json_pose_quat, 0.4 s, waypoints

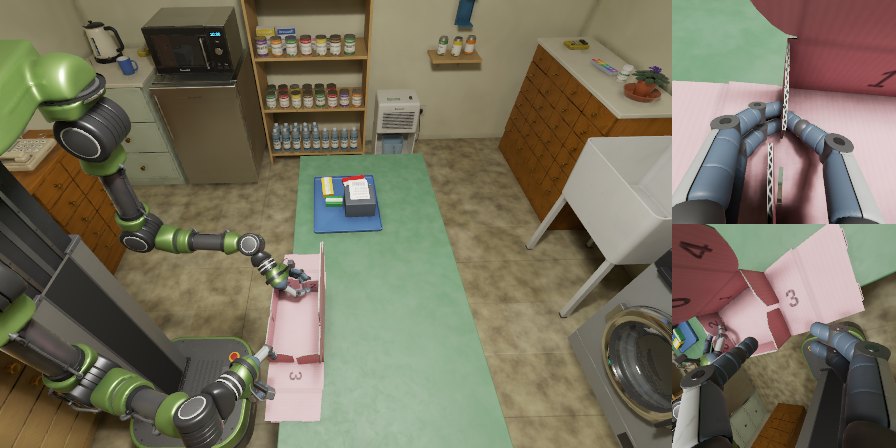R 463 -185 985, 27 40 -88, -33 -82 -47, 57, tips 0 -38 145, 12 37 147, -12 37 147. L 538 129 867, 76 -1 -65, -2 -100 0, 0, tips 0 5 144, 12 -8 145, -12 -8 148. Base. Camera 643 -489 1870, 0 67 -74, 100 -1 -1
{"right": {"position": [0.463, -0.185, 0.985], "rotation": [0.229, -0.949, 0.194, -0.095], "gripper": 0.057, "thumb": [0.000, -0.038, 0.145], "index": [0.012, 0.037, 0.147], "middle": [-0.012, 0.037, 0.147]}, "left": {"position": [0.538, 0.129, 0.867], "rotation": [0.004, 0.907, -0.007, 0.421], "gripper": 0.000, "thumb": [0.000, 0.005, 0.144], "index": [0.012, -0.008, 0.145], "middle": [-0.012, -0.008, 0.148]}, "base": [0.000, 0.000, 0.000]}

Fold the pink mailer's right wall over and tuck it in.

{"right": {"position": [0.452, -0.246, 0.909], "rotation": [0.288, -0.942, 0.134, -0.112], "gripper": 0.058, "index": [0.012, 0.036, 0.146]}, "left": {"position": [0.540, 0.128, 0.854], "rotation": [0.005, 0.906, -0.008, 0.423], "thumb": [0.000, -0.022, 0.127], "index": [0.012, 0.012, 0.136], "middle": [-0.012, 0.018, 0.133]}}
